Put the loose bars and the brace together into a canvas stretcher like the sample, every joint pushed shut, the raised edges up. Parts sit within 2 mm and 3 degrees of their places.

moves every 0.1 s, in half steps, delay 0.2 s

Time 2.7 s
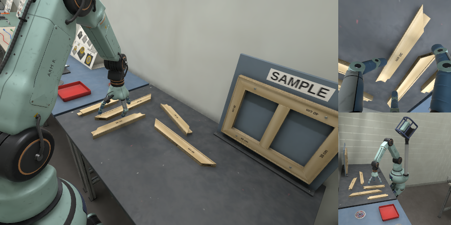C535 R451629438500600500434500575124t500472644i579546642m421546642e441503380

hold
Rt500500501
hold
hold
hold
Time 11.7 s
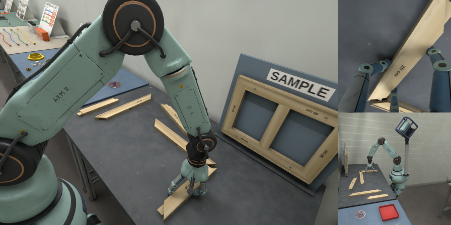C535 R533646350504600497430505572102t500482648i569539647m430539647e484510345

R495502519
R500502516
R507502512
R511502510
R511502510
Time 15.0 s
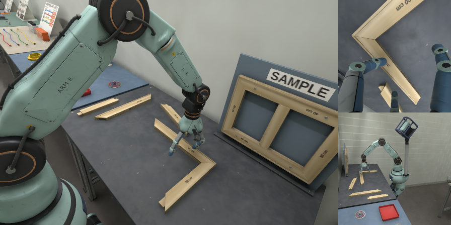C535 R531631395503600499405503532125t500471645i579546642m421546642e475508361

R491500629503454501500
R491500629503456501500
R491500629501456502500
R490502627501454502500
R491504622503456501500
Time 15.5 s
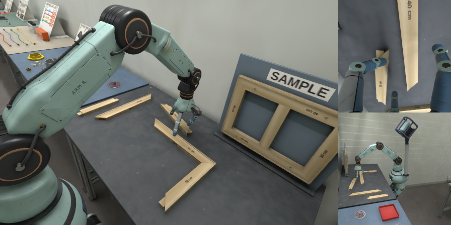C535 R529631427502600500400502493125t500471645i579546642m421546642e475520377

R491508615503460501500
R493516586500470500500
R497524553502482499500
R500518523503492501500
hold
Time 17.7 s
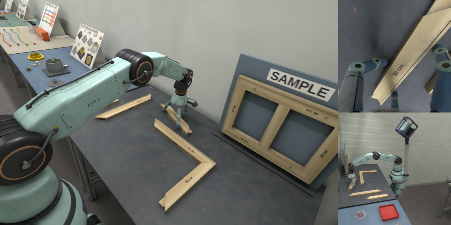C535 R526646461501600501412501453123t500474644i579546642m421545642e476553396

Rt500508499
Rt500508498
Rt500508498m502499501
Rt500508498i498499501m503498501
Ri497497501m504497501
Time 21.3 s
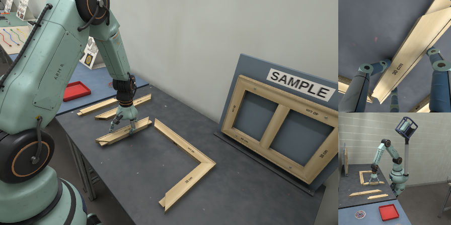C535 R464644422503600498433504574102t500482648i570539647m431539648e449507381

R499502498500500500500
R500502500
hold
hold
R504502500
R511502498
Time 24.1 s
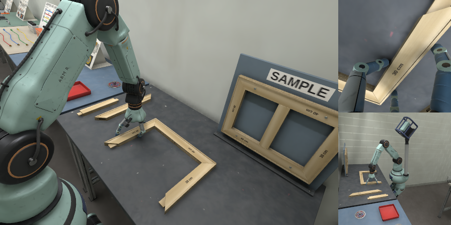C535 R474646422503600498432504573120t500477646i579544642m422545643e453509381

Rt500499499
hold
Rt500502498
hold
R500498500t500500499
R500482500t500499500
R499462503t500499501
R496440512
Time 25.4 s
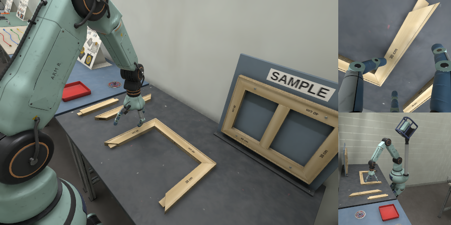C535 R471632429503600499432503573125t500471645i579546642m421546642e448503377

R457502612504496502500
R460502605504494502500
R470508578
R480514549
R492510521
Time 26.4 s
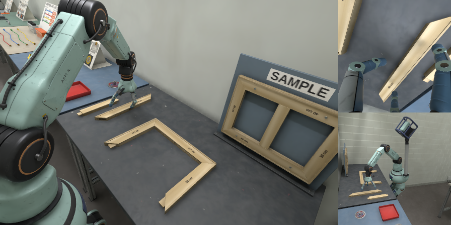C535 R457633465501600500428500570125t500471645i579546642m421546642e443519396

B496506500
R498500501 B491513500
B487519500
B483525500
B480529500
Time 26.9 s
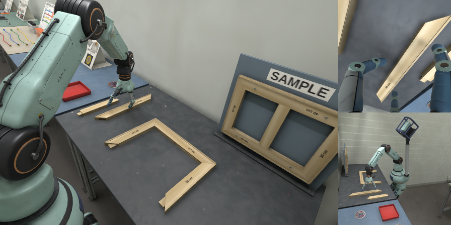C535 R454633466500600501428500570125t500471645i579546642m421546642e439519396

B478532500
B477534501
B477534501
B478532500
B480529500
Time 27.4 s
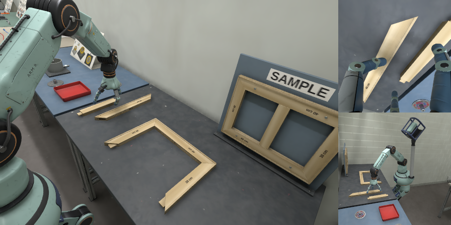C535 R432633470501600501428500570125t500471645i579546642m421546642e420519400

B483525500
B487520500
B491514500
B495507500
hold
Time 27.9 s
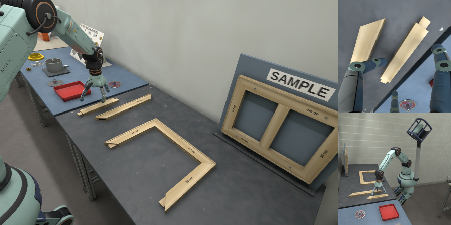C535 R415633474501600500428500570125t500471645i579546642m421546642e402519404

hold
hold
hold
hold
R500524500t500502499
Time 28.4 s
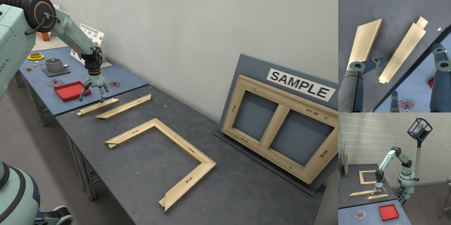C535 R415633474501600501428500570125t500471645i579546642m421546642e400519404

R502546499
R502554499t500501499
R500546500
R502534499
R503520498
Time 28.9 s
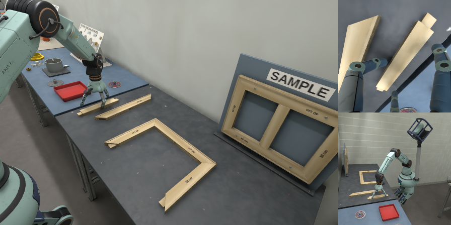C535 R415641474501600500428500570124t500473644i579546642m421546642e401523407

R503508498
hold
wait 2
Rt500502503i494497503m508495504
Rt500503502
Rt500504502i494497503m508495504
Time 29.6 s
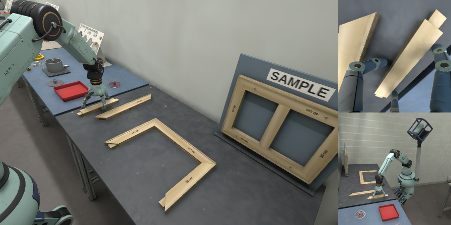C535 R415646473501600501428500570124t500472644i579546642m421546642e402526409

Rt500507500i495497502
Rt500508499
Rt500508498i497498501
Rt500508499i498499501
Rt500507499
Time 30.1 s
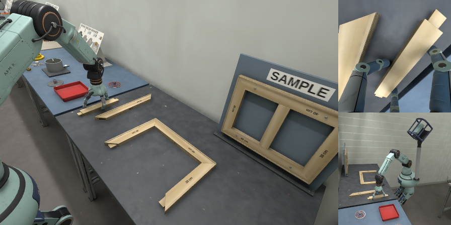C535 R415646473501600501428500570107t500480646i571541646m429541646e402526409

Rt500507498
Rt500508498m501499501
Ri498497501m502498501
Ri499496500m503497501
Rt500506497i500495500m503495501
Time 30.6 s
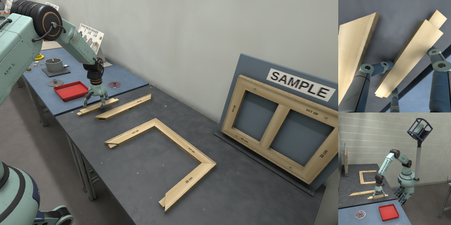C535 R415646473501600501428500570101t500488645i570542646m430542646e402526409

R500490500i499493501m503494502
R499476498i499492502m503492502
R499460498
R500454500
R501468502
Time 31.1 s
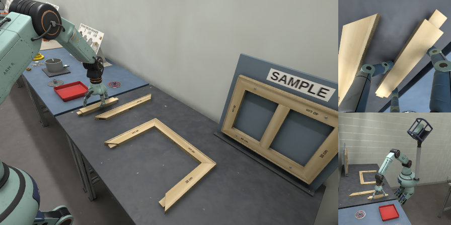C535 R415643473501600501428500570099t500488646i570540646m431541646e401524408

hold
hold
hold
R512482488
R526468473
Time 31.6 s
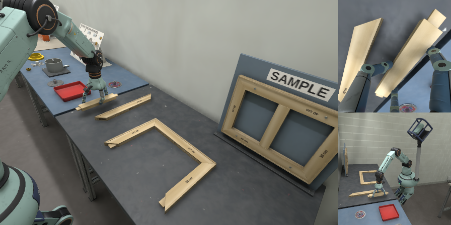C535 R415637473501600501428500570099t500487646i570539647m431540647e401521405

R546470449
R563480430500498500500
R576490420
R580496415497498499500
R578498416497496499500
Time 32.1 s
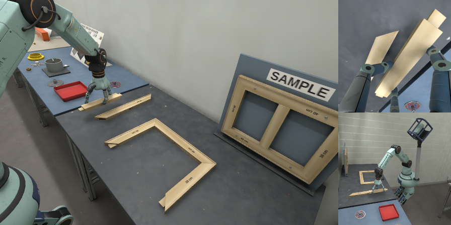C535 R425631463501600501428500569099t500487646i570539647m431540647e405514398

R580500415
R579500413499498498500
R579500413
R578500416497498499500
R580500415496498498500
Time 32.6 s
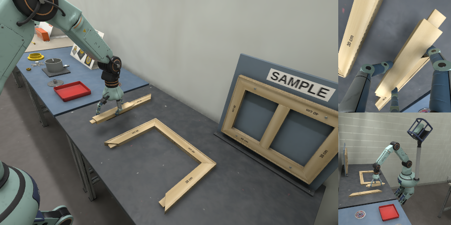C535 R447631439501600501426501567099t500487646i570539647m431540647e414507386

R582500414498498497500
R578500416499498498500
R579498413497498499500
R580498415497498499500
R578500416499496498500
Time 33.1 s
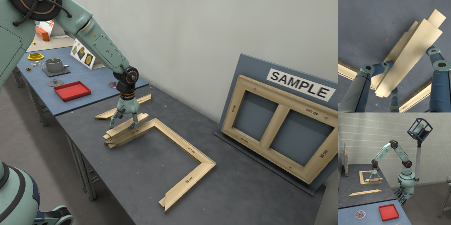C535 R467631418502600500425502566099t500487646i570539647m431540647e423505375

R580502415
R580502415498498497500
R576510420
R562536433
R544562453499498498500
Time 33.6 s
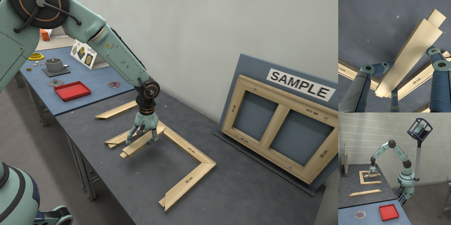C535 R491631392503600499423503564099t500487646i570539647m431540647e433507366

R524562474
R509548492
R502528499
R498514501
hold
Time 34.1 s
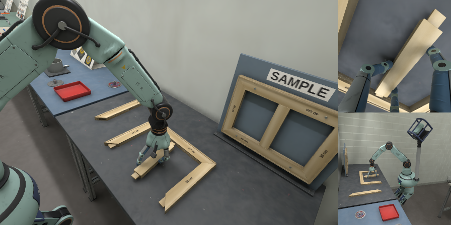C535 R502644380504600498422504563099t500487646i570539647m431540647e444517363

hold
R503502505
R508502509
R511502510
R512502512
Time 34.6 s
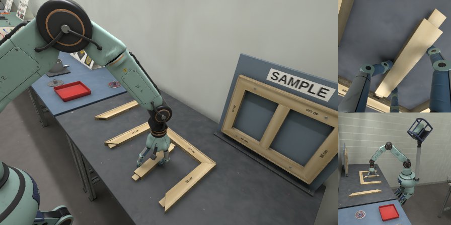C535 R502646381504600498422504563099t500487646i571539646m431540647e445518364

R510502506
R506502499
R507502496
R505502497500502500500
R501502502500506500500
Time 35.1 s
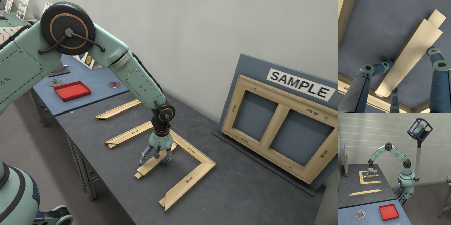C535 R504646382504600498422504563099t500487646i571539646m431540647e446519364

R496502509500512500500i498502500m499500500
R493502516500516500500i497504500
R492502521500518500500i496504501m499497501
R493500520500516500500i496500502m500495502
R498500515500510500500i496495502m501492502
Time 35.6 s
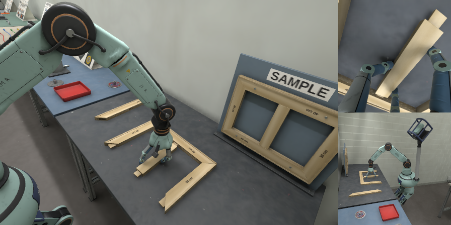C535 R504646383504600498427504569100t500489645i570542646m430542646e446520365

Ri497491503m503491503
R499500503500502500500
hold
hold
Rt500496499i505503498m494504497
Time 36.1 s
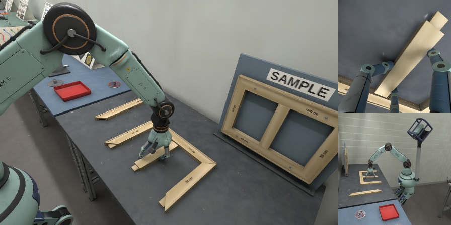C535 R503646387504600498433504574099t500489645i568542647m429540647e445520367

Ri508505496m492505496
Rt500496499
Rt500495499i508504495m494503496
Rt500494500i505502497
R500502500t500492502i503500499m499501499
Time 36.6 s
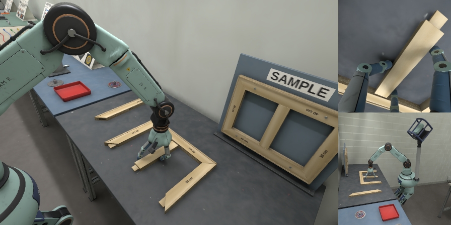C535 R503646387504600498433504574113t500484644i575546644m422544644e445520367

Rt500491502i501499500
R500500500t500492501
Ri500499500
Rt500498499
Rt500500499
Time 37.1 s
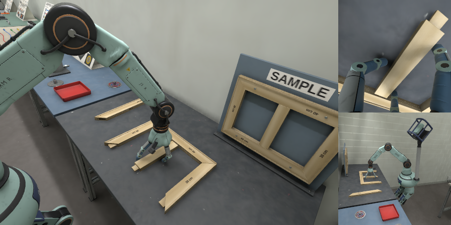C535 R503646387504600498433504574124t500472646i579546642m420545642e445520367

hold
R500498500t500499500
R500482500t500499500
R498462501500502500500
R496442509500508500500
R488432523501520502500
R473448549501546502500
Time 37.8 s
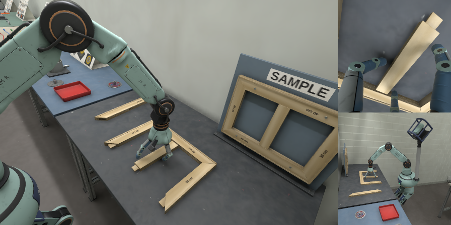C535 R503642387504600498434504575125t500471645i579546642m420545642e444517366

R460474573500570500500
R452492591500584500500
R447498602501594502500
R443500604503598501500
R444500601503598501500
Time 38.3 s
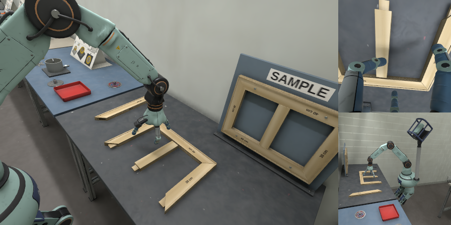C535 R496631400503600497469503595125t500471645i579546642m421545642e436512371

R445500603503598501500
R443502604503598501500
R443502604502598499500
R444500601502596499500
R444500601502598499500
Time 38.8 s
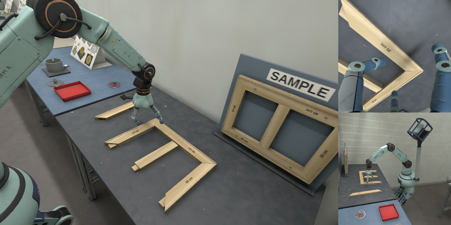C535 R479631431500600499565501576125t500471645i579546642m421545642e429516384

R445500603502598499500
R443500604502598499500
R442502602502598499500
R446504597502594499500
R451508590502586499500
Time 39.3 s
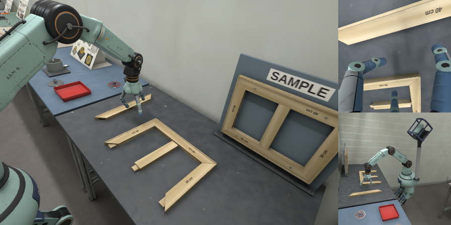C535 R463631460500600500600500493125t500471645i579546642m421545642e422524397

R464518565502564499500
R478524541502540499500
R491516520502518499500
R497506507502506499500
hold
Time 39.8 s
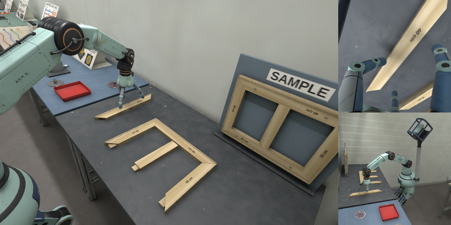C535 R452634480501600500574500432125t500471645i579546642m421545642e417537408

hold
R502514496t500502499
R504530495
R503542498
R501544502500498500500
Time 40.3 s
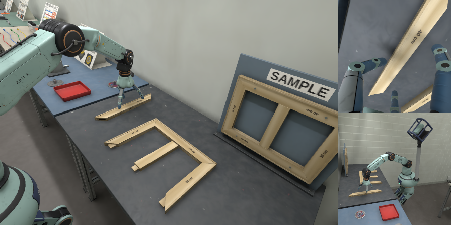C535 R452636481501600501572500430125t500471645i579546642m421545642e417538409

R497534502
R497520502
R498508501
hold
hold
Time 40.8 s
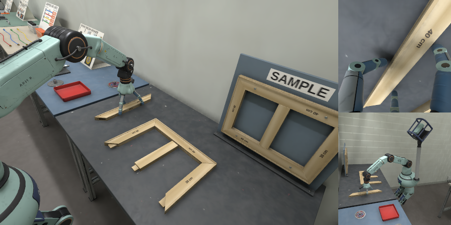C535 R452646481501600500572500431124t500473644i579546642m421545642e418543411

hold
Rt500502503i492496504m507497504
Rt500503502
Rt500504502i493496504
Rt500507500i495497502m503498501
Rt500508499i497498501m501499500
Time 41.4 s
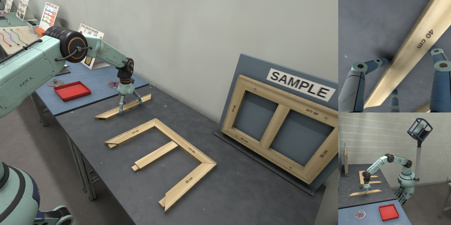C535 R452646481501600501572500431114t500475646i573543645m426543645e418543411

Rt500508498m501499500
Rt500508498i499498500m502499500
Rt500508498i499498501m503498501
Ri498497501m503497501
Rt500508498i498495502m504495502
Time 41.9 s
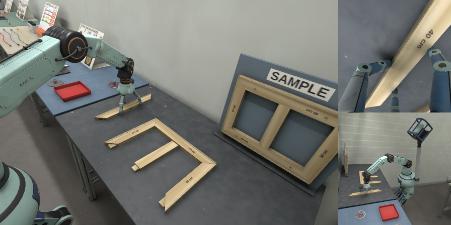C535 R452646481501600501572500431104t500483646i570541646m429542646e418543411

Ri497494502m505493503
Ri497493502m505491503
R500500500i497492502m505490503
R500490500
R498478501
R499462503
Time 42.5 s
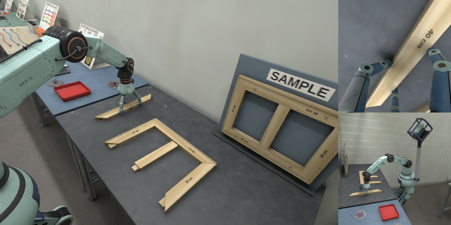C535 R452645481501600501572500431102t500484647i570540647m430541646e418543411

R500452500
R500466500
R500488500
hold
hold
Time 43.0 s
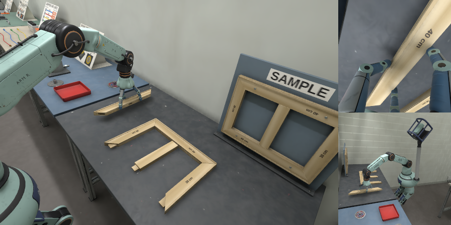C535 R452637481501600501572500431102t500483648i570539647m430540647e417538409

R501482483500496500500
R505466462500490500500
R511468433500480500500
R514480406499470503500
R516490390499466503500
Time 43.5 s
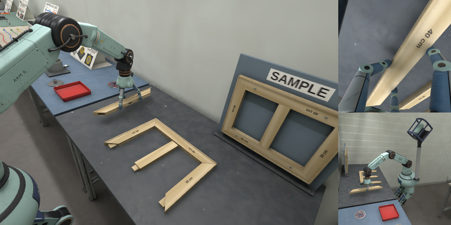C535 R452633477501600501575500434102t500483648i570539647m430539647e417533406

R517496385500464500500
R516498383498464501500
R516498383498464501500
R516498383498464501500
R516498383498464501500
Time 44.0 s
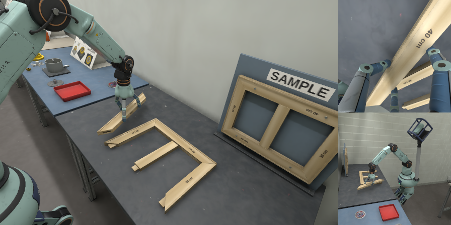C535 R457631445500600501593501464102t500483648i569539647m431539647e419514390

R516500383498464501500
R517500385498466501500
R517498385498464501500
R517498385498464501500
R515500384498464501500
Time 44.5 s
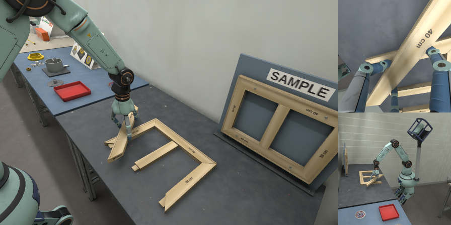C535 R462631412499600501600501497102t500483648i569539647m431539647e420503374

R516500386498464501500
R516498383497464499500
R518500382496464500500
R517502385497464502500
R516510390498466501500
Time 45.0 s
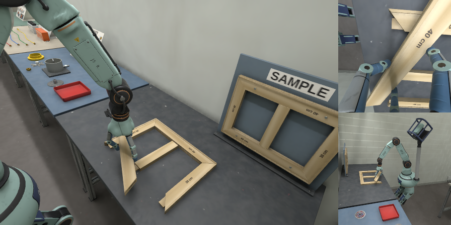C535 R466631383499600501596501528102t500483648i569539647m431539647e421497361

R515536407497472499500
R513560432497478499500
R508562463
R503548486497496499500
R499528498
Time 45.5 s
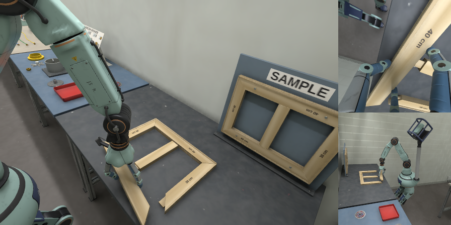C535 R470640355498600499583502555102t500483648i569539647m431539647e429499352

R498514501
R500504500500500500500
hold
hold
R500502504
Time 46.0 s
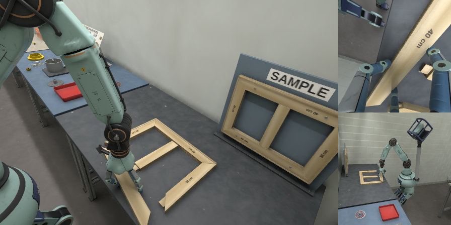C535 R470646354498600498583502556102t500483648i569539647m431539647e435504353

R499502510
R498502515
R497502518500498500500
R496500521
R495500524
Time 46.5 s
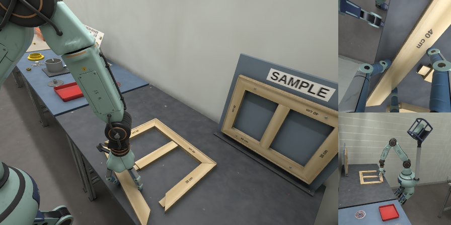C535 R470646356498600498583502556102t500483648i569539647m431539647e435504354

R496502521
R498502520
R502502520
R508502521
R513500518500496500500
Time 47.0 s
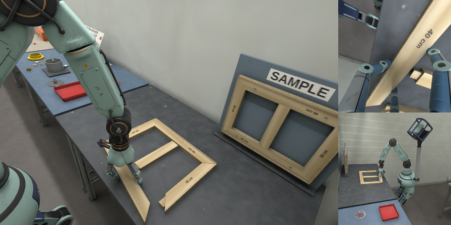C535 R469646362498600498582503557102t500483648i569539647m431539647e434504356

R516502511500494500500
R510502501
R504500495
R502502492
R505502492
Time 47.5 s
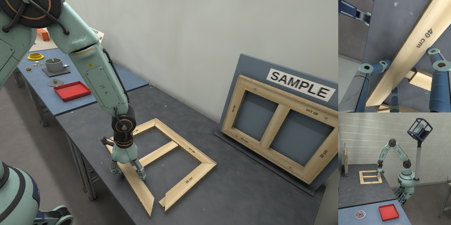C535 R471646365498600498581503559102t500483648i569539647m431539647e434505358

R507502496500498500500
R508502502500496500500
R506502506
R504502507500498500500
R507500508500496500500
